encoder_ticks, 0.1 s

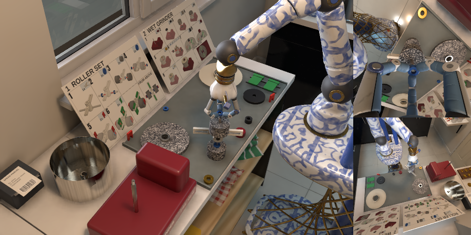R joints -8 16 36 111 -11 56 45, 370 256 1062, 0 1 -100, 100 8 0, 19, tips 0 -15 132, 16 9 132, -16 9 132. Torso joints 587. Base. Camera -33 1182 1961, 39 -63 -67, -84 -54 1
1957,2228,2459,3313,1928,2684,2556,19,0,-15,132,16,9,132,-16,9,132,587,0,0,2048

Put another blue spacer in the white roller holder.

1952,2233,2457,3333,1922,2658,2566,4,0,-13,131,11,8,130,-11,8,130,587,0,0,2048
